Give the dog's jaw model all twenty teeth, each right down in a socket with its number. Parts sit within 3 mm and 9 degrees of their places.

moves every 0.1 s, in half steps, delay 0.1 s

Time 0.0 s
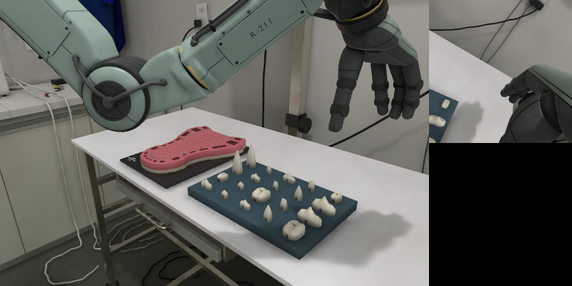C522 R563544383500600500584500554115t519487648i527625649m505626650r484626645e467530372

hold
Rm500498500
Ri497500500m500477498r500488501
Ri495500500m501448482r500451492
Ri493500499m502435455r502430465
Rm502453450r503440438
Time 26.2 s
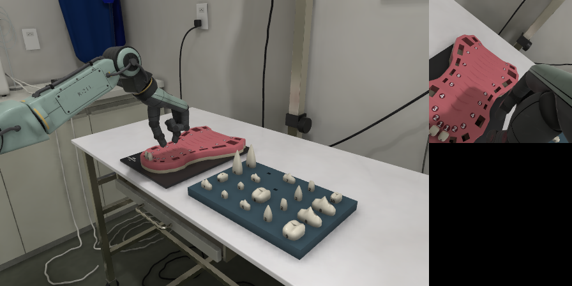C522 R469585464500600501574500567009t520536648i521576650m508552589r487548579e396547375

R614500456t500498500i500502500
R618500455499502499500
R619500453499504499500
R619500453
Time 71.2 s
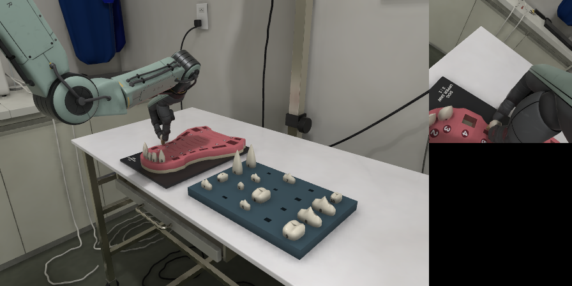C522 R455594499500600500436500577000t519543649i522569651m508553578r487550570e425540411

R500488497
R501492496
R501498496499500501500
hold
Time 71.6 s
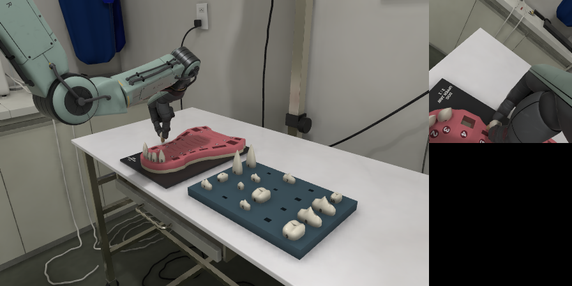C522 R456592498500600500436500577000t519543649i522569651m508554578r487551569e425540411

hold
R500498500
hold
hold
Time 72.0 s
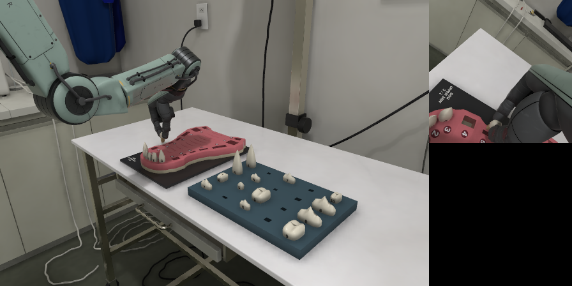C522 R456592498500600500436500577000t519543649i522569651m508554578r487551569e425540411

hold
R504502499500512500500
R507504499500522500500
R503506497500510500500
R500504500501496499500
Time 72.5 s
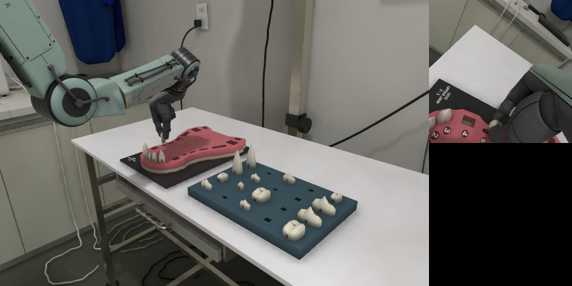C522 R456592498499600500443500582000t519543649i522569651m508554578r487551569e424541410

R501506501501500499500
R501510501500508500500
R500516500
R499518499
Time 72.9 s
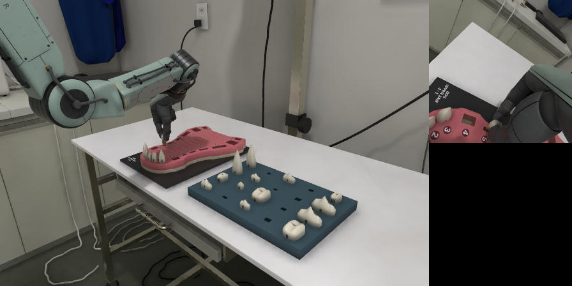C522 R457594498500600500444500583000t519543649i522569651m508554578r487551569e424541409

R499518499
R500516500t502506499i501493498
R500510500t500502499i500498499
Rt500499500i500501500
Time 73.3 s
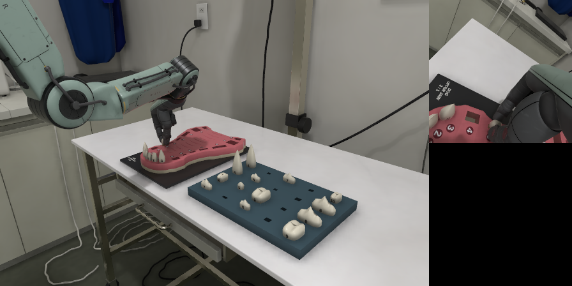C522 R457598498500600500445500583000t520542649i522569651m508554578r487551569e423541409

hold
Rt500499500i500501500
Rt500499500i500501500
Rt500497500i500503500
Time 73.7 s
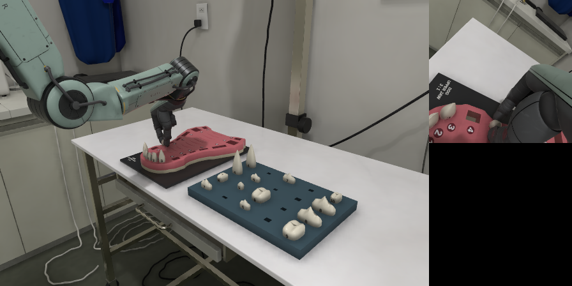C522 R457598498500600500445500583002t519541649i522571651m508554578r487551569e423541409

Rt500494500i499507500m500500502r500499503
Rt500495500i499505499m500499506r500499506
Rt500498500m500500505r500499507
R500490500m500499508r500499506
